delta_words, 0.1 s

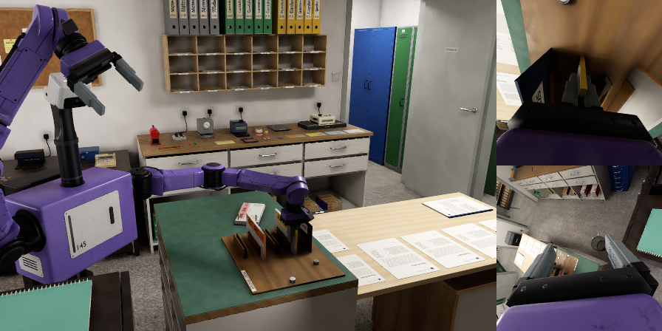R -273 105 846, 70 67 -24, -60 38 -70, 94. L 163 717 1371, -3 100 7, -95 -1 -31, 12. Base. Camera 782, 0 30 96, 100 1 0

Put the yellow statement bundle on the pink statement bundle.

R right 1 L right 0 tipaway 0 close 12
